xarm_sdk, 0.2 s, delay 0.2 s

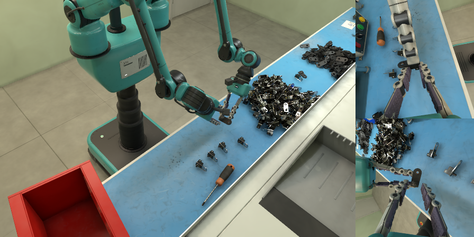R 596 50 103, 5 66 -75, 11 -75 -65, 38. L 600 92 76, 12 -57 -81, -99 -6 -10, 22. Camera 1002 -642 888, -47 51 -72, 70 71 5
right.set_servo_cartesian([595.8, 49.6, 102.8, -139.2, -6.2, 2.7])
right.set_gripper_position(276)
left.set_servo_cartesian([600.3, 91.9, 75.7, -172.7, -34.8, -90.5])
left.set_gripper_position(161)

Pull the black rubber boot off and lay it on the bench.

right.set_servo_cartesian([596.5, 58.4, 91.3, -139.3, -6.6, 2.8])
left.set_servo_cartesian([600.3, 91.8, 75.7, -172.7, -34.8, -90.5])
left.set_gripper_position(0)
